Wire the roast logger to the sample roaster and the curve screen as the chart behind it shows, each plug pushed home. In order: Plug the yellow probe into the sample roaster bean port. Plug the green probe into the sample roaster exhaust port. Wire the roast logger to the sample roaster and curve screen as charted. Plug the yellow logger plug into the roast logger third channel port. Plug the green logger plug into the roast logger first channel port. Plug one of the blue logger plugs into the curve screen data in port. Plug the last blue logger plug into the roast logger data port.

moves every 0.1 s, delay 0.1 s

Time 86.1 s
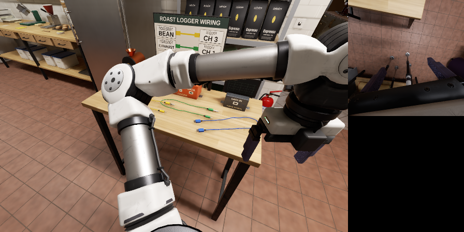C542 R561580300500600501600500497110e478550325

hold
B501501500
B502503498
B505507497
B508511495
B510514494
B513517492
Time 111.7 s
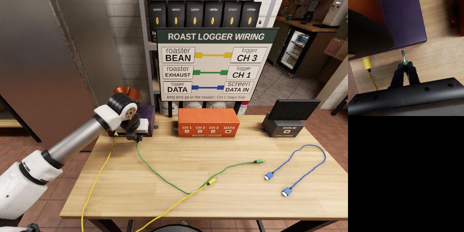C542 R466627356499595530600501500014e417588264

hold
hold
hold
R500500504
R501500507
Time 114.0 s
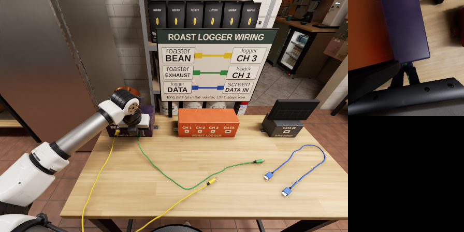C542 R466627363499594533600501500014e418589269

hold
R500500504
R500500500501500500500
R500500498
hold
hold
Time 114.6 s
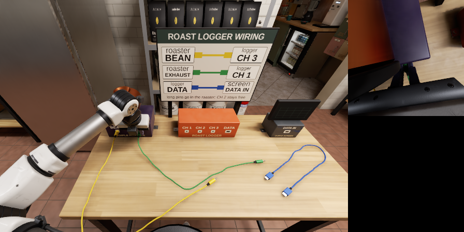C542 R466627362499594534600501500014e418588268

R500500499500500500524
hold
hold
hold
hold
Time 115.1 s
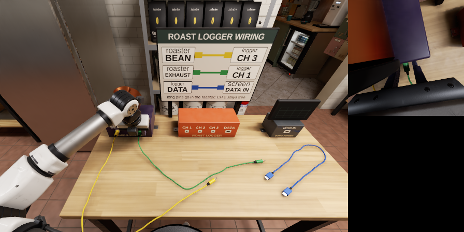C542 R466627362499594534600501500038e418589268

hold
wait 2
R500492500e499500499
R498485498e500497500
R494479493
R486478488
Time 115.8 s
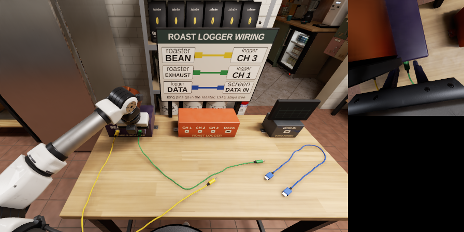C542 R465622361499594534600501500038e417587267

R474480485501500500500
R462486486
R455498494501500500500
R456509504501500499500
R466517514
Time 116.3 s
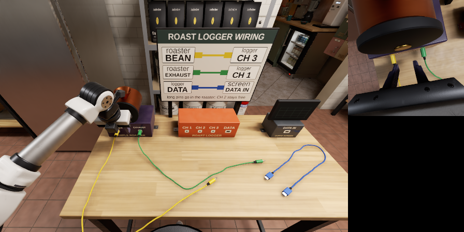C542 R447618357499594535600501500038e415588255

R477519517501499500500
R489519513
R496518505
R500511501
hold
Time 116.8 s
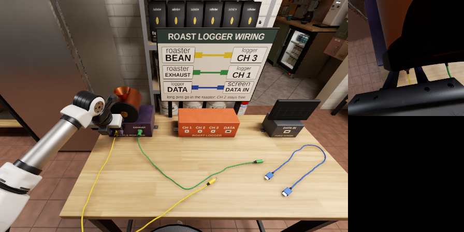C542 R441627361499593536600501501038e416592256

hold
R500500500500500500462
hold
hold
hold
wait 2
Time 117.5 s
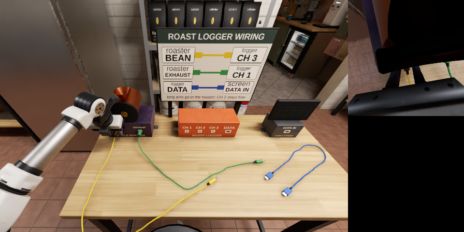C542 R441627361499593536600501501016e416592256

hold
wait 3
R500500502
R500500504
R500500506
R500500507
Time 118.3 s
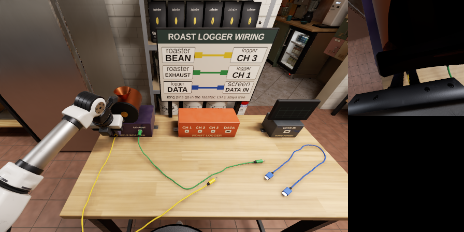C542 R441627362499594535600501501014e416592257

hold
hold
R499501502
R500501499
R500501498
hold
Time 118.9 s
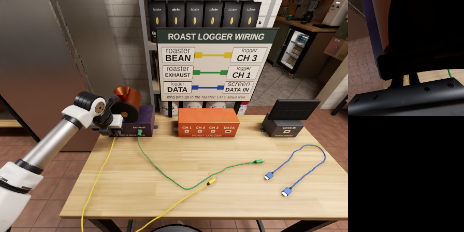C542 R441627361499593536600501501014e416592255

hold
R500500498500500500524
hold
hold
hold
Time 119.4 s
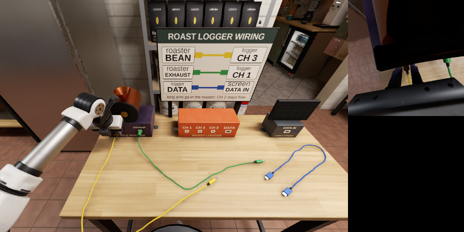C542 R441627361499593536600501501036e416592255

hold
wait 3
R500492499500501500484
R501483497
R507474491499504500500e499490498
R514470484498507500500
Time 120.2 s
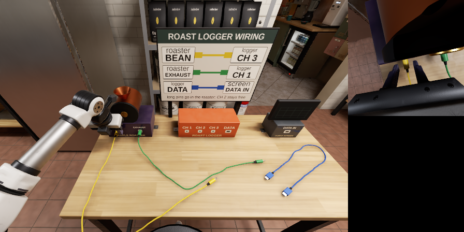C542 R441623360499593536600501500031e416589255

R523468477496510500500
R530467472496512501500
R537470470496513501500
R541474469496513501500
R544479470496513500500
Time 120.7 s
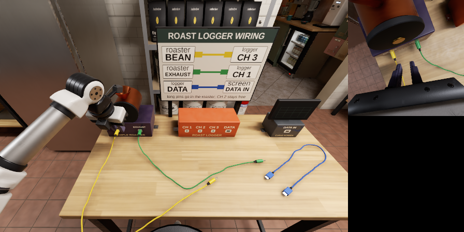C542 R455606348504595531598502481022e415580253

R546483470496514500500
R548487471496513501500
R549490472496513501500
R550493472495513501500
R551497473496514501500
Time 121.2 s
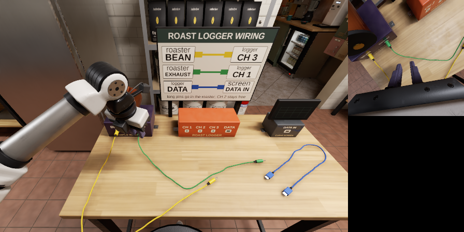C542 R479599333509597523591502459022e417573258

R552501474496513501500
R552504475496513501500
R552507476496513502500
R552511478497514502500e516482541
R551515480497514502500e520482544
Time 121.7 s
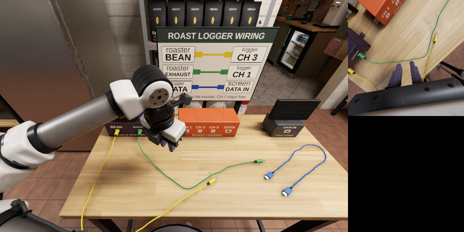C542 R505600321509598515580502440022e422566275

R551519481497513502500e524484547
R549525484497513502500e529489550
R546529488497513502500e533492550
R540534493497513502500e533498546
R533537497498512502500
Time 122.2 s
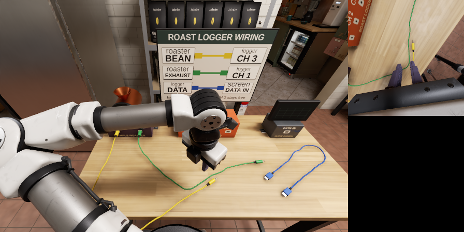C542 R530613313508599508563501423022e437561300

R522534501499509501500
R513526502499505500500
R505515501
R502505500500501500500
hold
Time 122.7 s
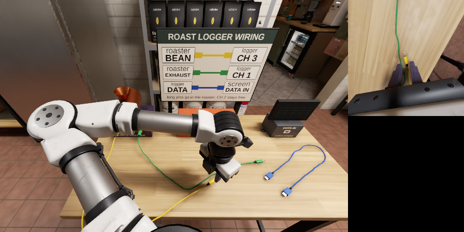C542 R538626313507600505555501416022e444564308

R500500500
hold
R499505501500500500497
R499514501
R499520501
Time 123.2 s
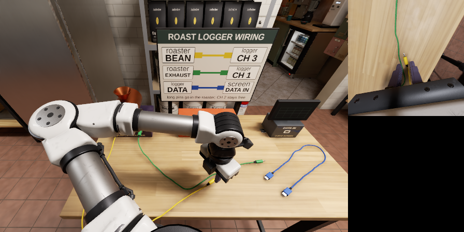C542 R538627313506600505554501416022e444565309

R500520500
R501516499
R501511498
R502507497
R503505496500501499500
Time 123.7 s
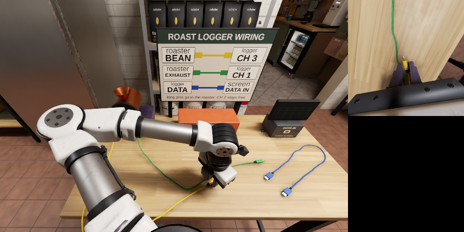C542 R538635313506600505554501416019e444568310

R503504496
R501504498500500500500
R499504500
R499502501
hold
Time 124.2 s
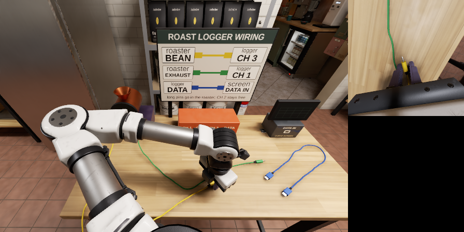C542 R539637312507600505554501416019e445569311

hold
R500501501500500500482
hold
hold
hold
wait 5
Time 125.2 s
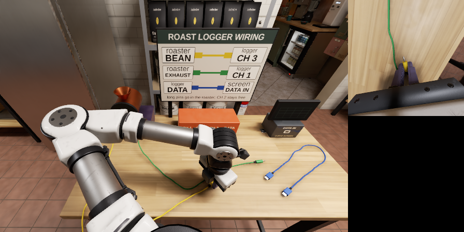C542 R539637312507600505554501416011e445569311

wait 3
R501493500
R502485500500498500500
R503481505500493500500
R504482512500488500500
R506484520500484500500
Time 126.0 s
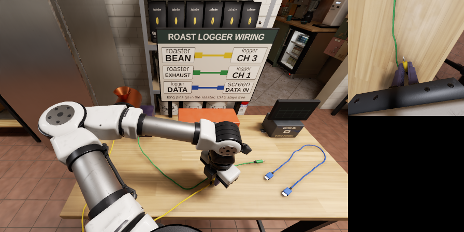C542 R540630314506600506561501421011e446565311

R507486525500481500500
R508489529500479500500
R509493531500479500500
R509497532500479500500
R508499532500479500500
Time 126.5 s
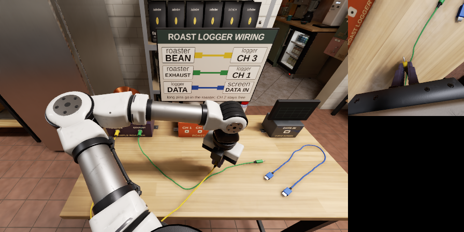C542 R544626328504600507585500447011e452561314

R508500532500479500500
R507501532501479500500
R507503532501479500500
R506504531500479500500
R505504529500480500500
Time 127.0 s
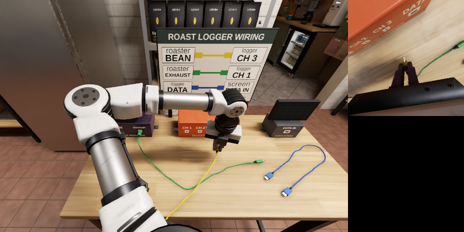C542 R547626344501600508598500481011e459559319

R503504528500482500500
R502503524501488500500
R501501520501494500500
R500500511
R500500505500499500500
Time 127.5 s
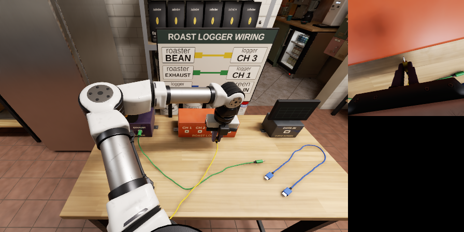C542 R548628355500600509600500500011e463560322

hold
R500500500
hold
R499500501
R498501504
R497501506
R498500506
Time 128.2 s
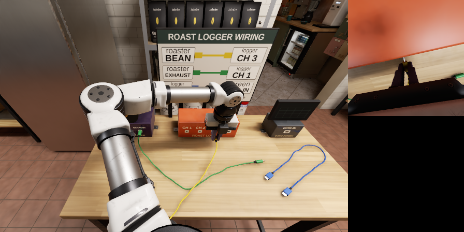C542 R548628356500600508600500500011e463560322

R500500505
R501500505
R500500507
R500500508
R500500508
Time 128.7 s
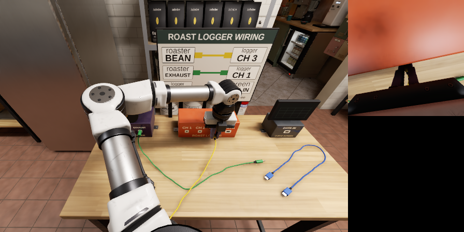C542 R547628359500600508600500500011e463561322

hold
hold
hold
R500500505
R500500508
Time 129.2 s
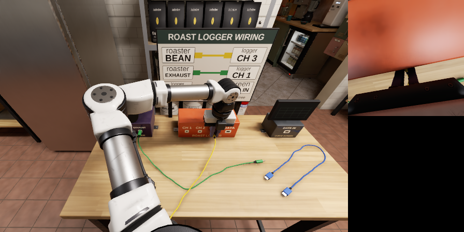C542 R547628361500600508600500500011e464561323

R500500510
R500501511
R500501510
hold
hold
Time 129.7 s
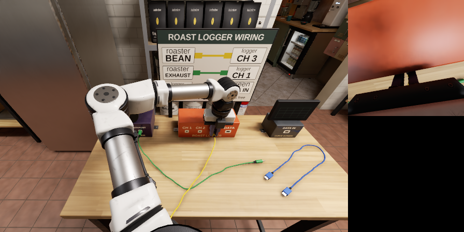C542 R548628363499600507600501500011e465562324

R500501503
R500501499
R500501498
hold
hold
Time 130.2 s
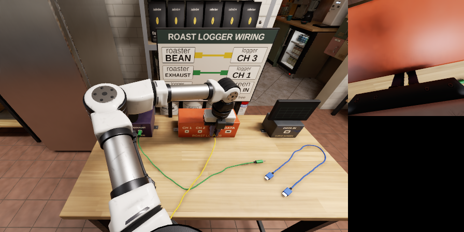C542 R547628362500600509600500500011e464561323

R500500498499500500527
hold
hold
hold
hold
hold
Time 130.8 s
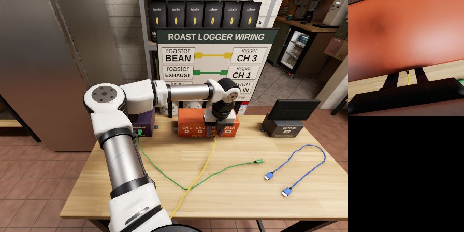C542 R547628361500600508600500500038e464561323

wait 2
R500493500500501500500
R501485499500502500500
R506481496501508500500
R513483491502516500500
R521486486503523500500
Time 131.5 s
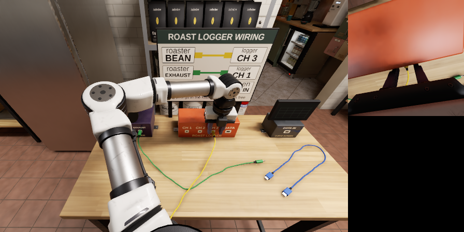C542 R549622360500600509600500493038e465559322

R526489483504526499500
R529492481504528499500
R530495480504528498500
R531497480503528498500
R531499480503528498500
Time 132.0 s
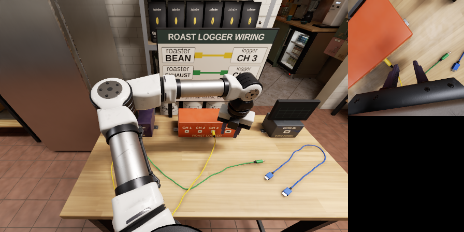C542 R563618351507599514586501449038e470559325

R531501479503528497500
R531503478502528497500
R530504479502528497500
R530506479502527497500
R528509480502526496500
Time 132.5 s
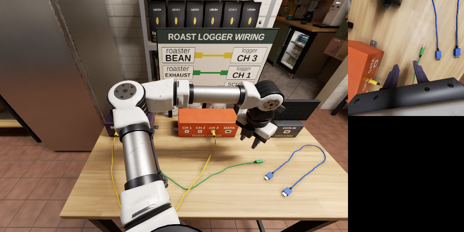C542 R580619340519598512547501412038e478564330

R525511481501525496500
R518513487500519497500
R511513492500511498500
R505509497500505499500
hold
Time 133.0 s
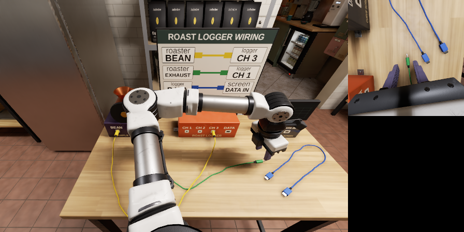C542 R588625334525597506521501402038e483570332

hold
hold
R500512499500498500500
R500524499500496500500
R500528499
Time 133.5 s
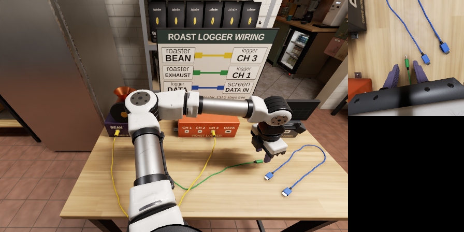C542 R588629334525597507522501403038e483572333

R500523499
R500515499
R500510500
hold
hold
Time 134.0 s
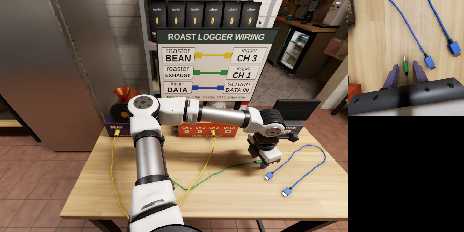C542 R589636334525596507523501403038e483576333

hold
R500502500501499500462
hold
R500502500500500500500
hold
hold
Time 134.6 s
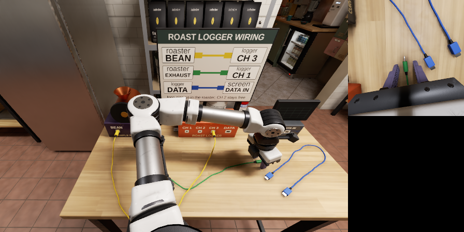C542 R589636333526596507523501403023e483575333

hold
R499503503
hold
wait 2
R501493501
R500484499500498500500
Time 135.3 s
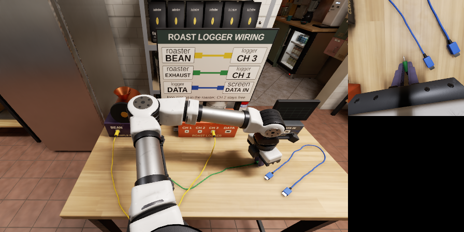C542 R589636333526596507523501403011e483575333

R493478500500493500500
R483478503500487500500
R472479506500483500500
R465482507500480500500
R460486507500479500500
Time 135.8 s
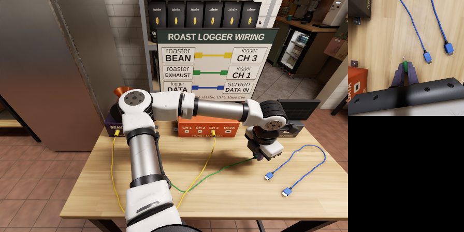C542 R581626334524596512541501409011e474568329

R459489507499478500500
R458492507499478500500
R458495508500479501500
R458497508500479501500
R458498509500479501500
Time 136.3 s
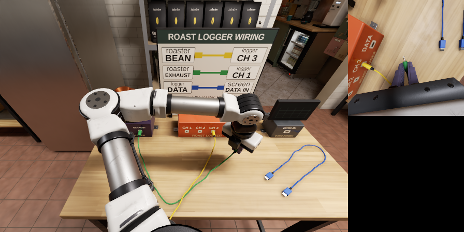C542 R560621338518596520572501431011e457563319

R457500509500479500500
R457501510500479500500
R458503511499478500500
R459505513499478501500
R459507515500479501500
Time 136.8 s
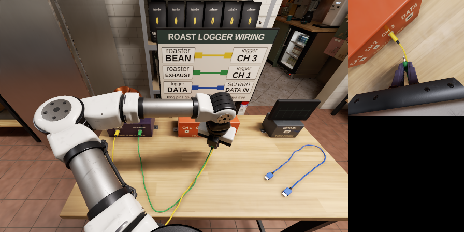C542 R538622343510596525593500463011e443562307

R461508516500479501500
R465509518500480500500
R471511520500482500500
R481509520500487500500
R490505519500493500500
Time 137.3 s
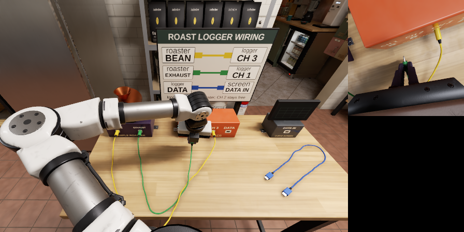C542 R520626352501596526600500496011e437563300

R497502512
R499501504500499500500
R500500500
hold
hold
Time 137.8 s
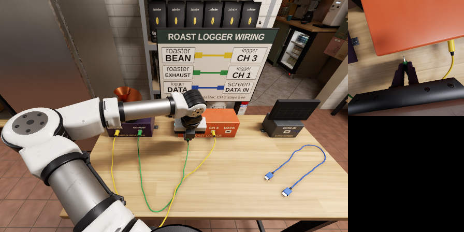C542 R519627356500596526600500500011e437563301

R499500503501500501500
R499500506
R499500506
R500500505
R500500505
R500500506
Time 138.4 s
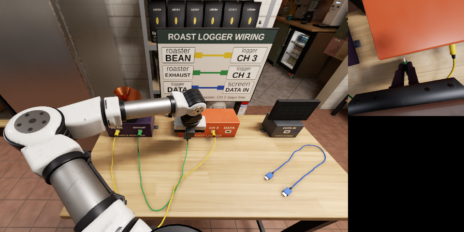C542 R518627358499596527600501500011e438563302

R500500508
R500500508
R500499507
hold
hold
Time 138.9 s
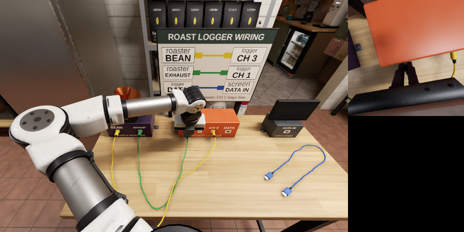C542 R518627361499596526600501500011e439563303

hold
R500500505
R500500508
R500500511
R500500512
R500500510
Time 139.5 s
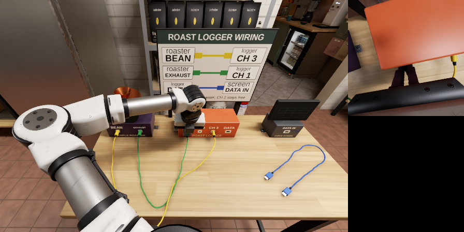C542 R518627363499597525600501500011e440564304

hold
hold
R500500503
R500500499
R500500498
hold
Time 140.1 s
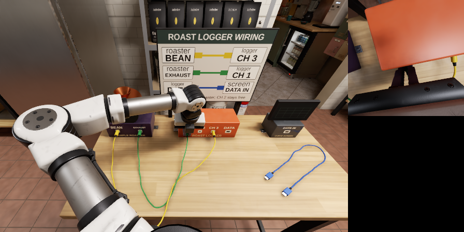C542 R518627362499596527600501501011e439563303

hold
R500500499500500500527
hold
hold
hold
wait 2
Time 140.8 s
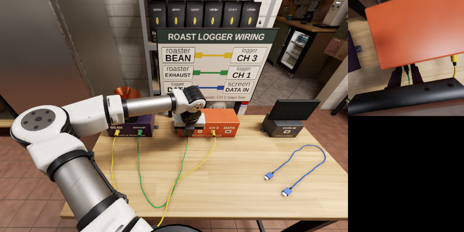C542 R518627362499596527600501500038e439563303

hold
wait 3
R501492500
R502485499500497500500
R509482494500490500500
R518485489500482500500
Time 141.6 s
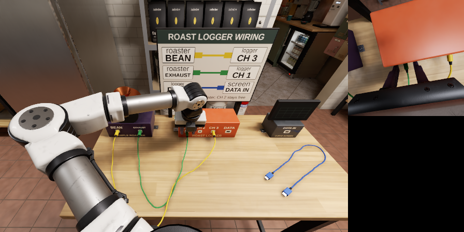C542 R520623361498596527600501506038e441560304

R528488485500476500500
R532490482500472500500e532492526
R534492480500470500500e534500529
R535495479500470500500e537499528
R536497479500470500500
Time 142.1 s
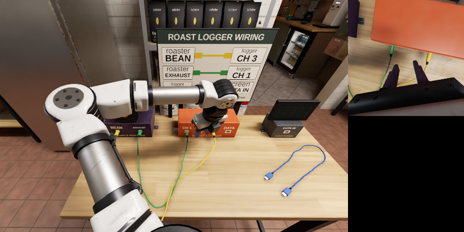C542 R536618352486596524586500551038e456556316

R536497478500470500500
R536498479500470500500
R536499479500470499500
R536500479500470499500
R536501478500470499500
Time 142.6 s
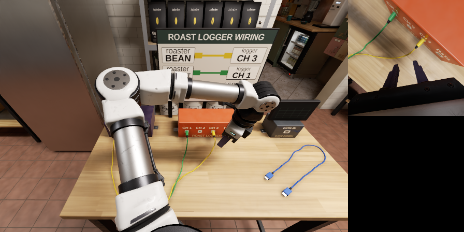C542 R554617341477596514548499588038e478551325

R537502478500470500500
R537503478500469500500
R537503478500470500500
R537503478500470499500e535509508
R537505478500470499500e533519510
